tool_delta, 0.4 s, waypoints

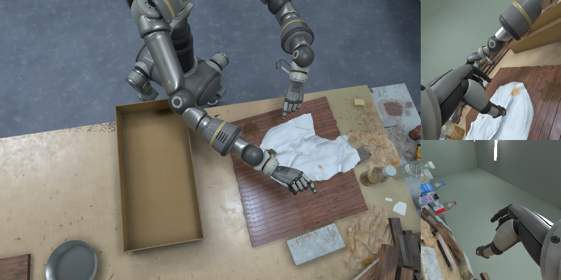R 315 915 141, 56 44 -70, 56 -83 -6, 42, tips 13 2 104, 13 77 105, 5 37 62, -9 34 56, -18 33 50. L 291 962 451, -7 91 -42, 25 42 87, 43, tips 13 -1 105, 13 -77 105, 5 -37 63, -9 -34 55, -18 -33 50. Camera 1123, 1 95 33, 100 -1 0

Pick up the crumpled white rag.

R581438520529510459500t500500500m500499500r500500500l500500500 L498508550494474544500t500499499i500500500m500500500r500500500l501500500
